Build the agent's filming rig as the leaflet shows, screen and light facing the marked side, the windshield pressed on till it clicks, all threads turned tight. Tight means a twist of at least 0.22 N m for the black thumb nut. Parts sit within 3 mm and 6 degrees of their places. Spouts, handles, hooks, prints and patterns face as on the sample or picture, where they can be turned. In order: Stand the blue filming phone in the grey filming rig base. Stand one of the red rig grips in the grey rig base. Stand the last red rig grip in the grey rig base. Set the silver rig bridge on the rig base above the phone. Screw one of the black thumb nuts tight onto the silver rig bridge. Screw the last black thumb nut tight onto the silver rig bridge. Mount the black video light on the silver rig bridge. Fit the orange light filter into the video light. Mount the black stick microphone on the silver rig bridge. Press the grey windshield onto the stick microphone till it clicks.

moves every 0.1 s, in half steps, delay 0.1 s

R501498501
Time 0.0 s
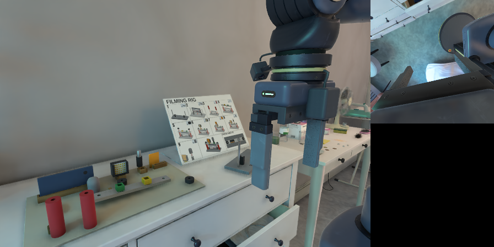C512 R538534319501600500585499553110e614458350

R501494501
R501480501e500482500
R503464503e500464500
R503452503e501456501
R503450503e501458501
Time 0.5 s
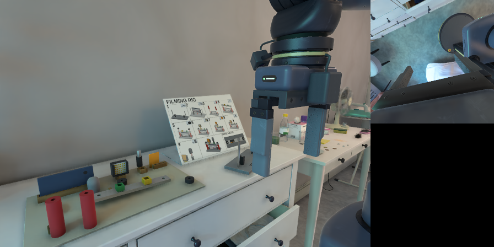C512 R538528319501600500585499553110e614454350

R501452501e500458500
R501456501e500458500
R501462501e500458500
R501474501e499462499
hold
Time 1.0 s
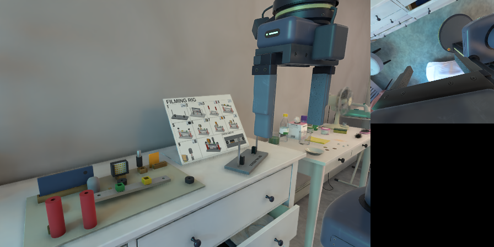C512 R538516319501600500585499553110e615442350

hold
hold
hold
hold
B500502500
B501508501
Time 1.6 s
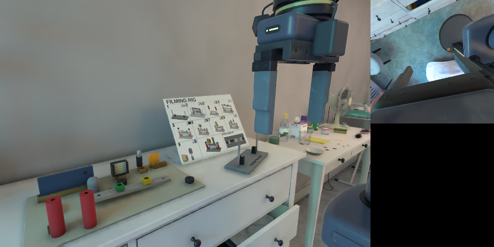C512 R538516319501600500585499553110e614440350

B503519503
B505531505
B507541506
B508549507
B509556508
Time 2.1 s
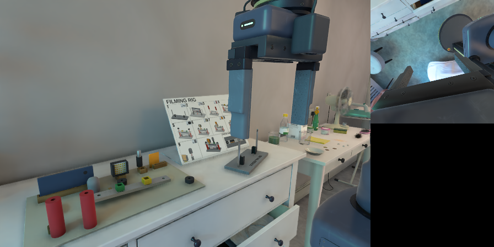C512 R524516312501600500584499554110e597440342

R500500500 B510561509
B510564509
B510565509
B510564509
B510562509
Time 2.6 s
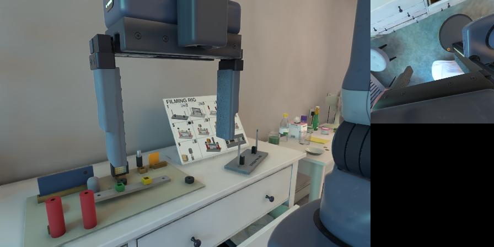C512 R497516296501600500582499557110e572440330

B509557508
B508549507
B506541506
B505532505
B503521503
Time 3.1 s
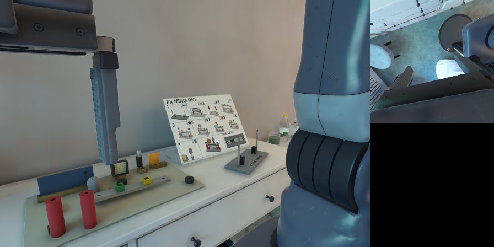C512 R470516279501600501581499559110e543440316

B502509502
hold
hold
hold
hold
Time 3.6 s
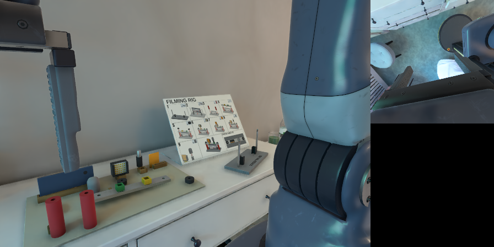C512 R467516278501600500580499560110e541440315

hold
hold
R495504515500496500460
R486510532500492500460
R474516554500486500460
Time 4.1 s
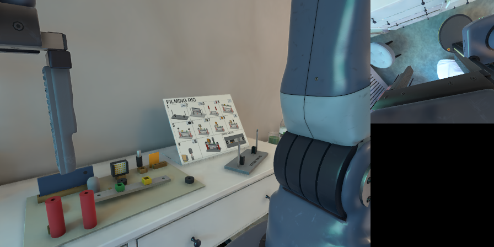C512 R466516278501600501580499560105e540440315

R465520571500480500460
R460526583500474500460
R455528590500470500460
R455528593501466501461
R455530593501464501500
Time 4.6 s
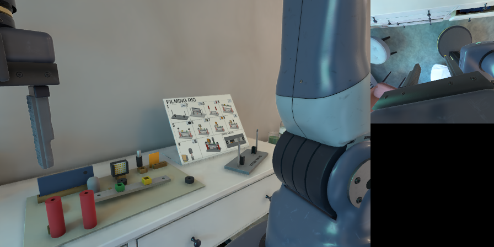C512 R456523297501600500566499575060e535441316

R455530593501464501500
R455526590501464501500
R457526589501462501500
R457526586500462500500
R460526583500462500500
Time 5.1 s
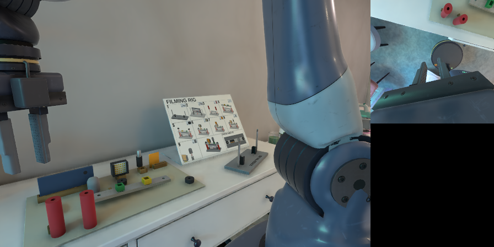C512 R443531324501600500534500594030e520445322

R460526583501462501500
R460526583501464501500
R460526583501464501500
R458526582501462501500
R460526583501462501500
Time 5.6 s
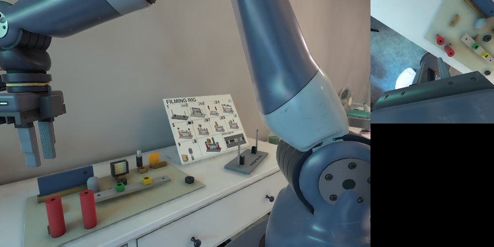C512 R432538344501600500503500600030e510450329

R458528585500464500500
R457528589500464500500
R457528589501464501500
R457530589501464501500
R455532590501466501500
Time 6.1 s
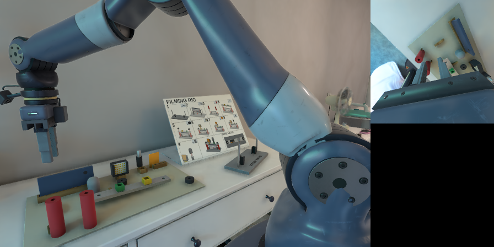C512 R419547370501600500465501594030e493465343

R457534589501468501500
R461534579501474501500
R468534565501478501500
R480528543501486501500
R489522524501492501500
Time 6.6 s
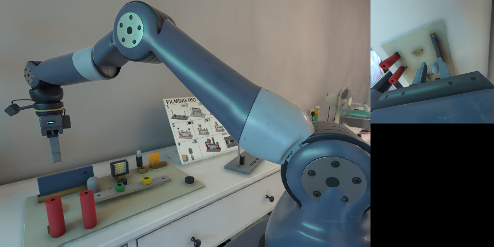C512 R408556390500600500444501583030e483481354

R497510511501496501500
hold
hold
hold
hold
hold
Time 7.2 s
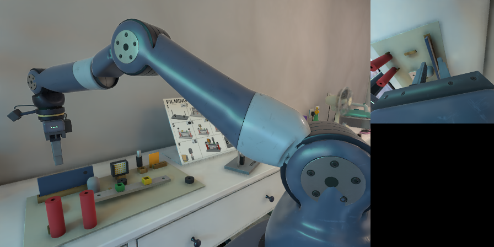C512 R406559393500600500441500581030e481485356

R504496499
R506496497
hold
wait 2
R515502508
R525510515
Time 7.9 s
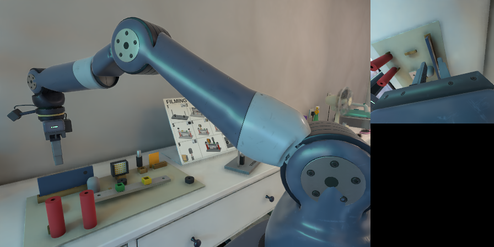C512 R407559393500600500441500581030e482484356

R521528514499502501500
R511546506
R504552502
R503548500
R504534499
